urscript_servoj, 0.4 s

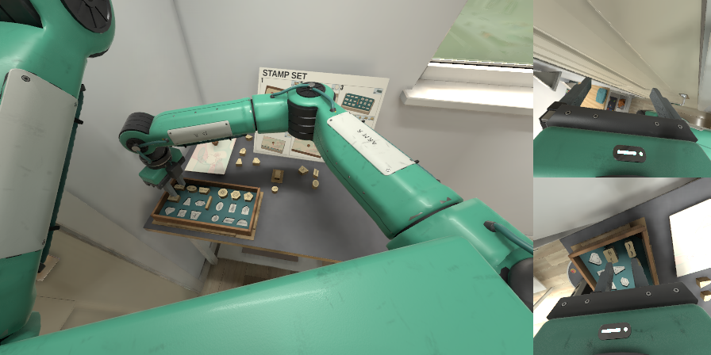R joints 88 -7 -95 79 -91 85 -152, 514 183 64, 0 0 -100, 85 -53 0, 33. L joints 117 -16 3 80 -141 -113 -74, 238 298 767, -39 76 -53, 68 -15 -72, 110. Torso joints 543. Base. Head -12 52. Camera 128 -14 547, 60 -13 -79, -21 -98 0
servoj([1.5378, -0.1147, -1.6594, 1.3828, -1.5887, 1.4799, -2.6593]) # right
rq_move(178) # right
servoj([2.0507, -0.2783, 0.0568, 1.3990, -2.4549, -1.9659, -1.2876]) # left
rq_move(0) # left
set_torso([0.543])
set_base([0.000, 0.000, 0.0000])
set_head([-0.2147, 0.9077])

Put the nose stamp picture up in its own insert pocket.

servoj([1.5416, 0.0678, -1.6599, 1.4651, -1.5919, 1.4743, -2.1555]) # right
set_base([0.000, 0.000, 0.0006])
